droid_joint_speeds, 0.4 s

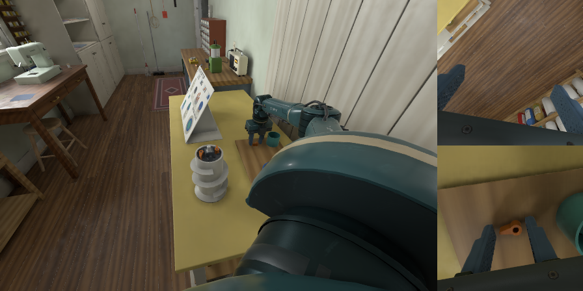R joints 49 72 -58 43 -93 72 4, 389 -702 834, 6 -5 -100, -59 -81 0, 39. L joints 156 8 -130 64 -24 105 -140, 408 81 1344, 0 0 -100, 0 100 0, 110. Torso joints 403. Base. Head -50 38. Camera 85 -66 1344, 51 -60 -62, -76 -64 0

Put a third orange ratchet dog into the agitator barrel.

[-0.01, 0.00, 0.00, -0.01, 0.00, -0.01, 0.00, 0.69, 0.00, 0.00, 0.00, 0.00, 0.00, 0.00, 0.00, 0.00, 0.000, 0.000, 0.000, 0.000, 0.00, 0.00]
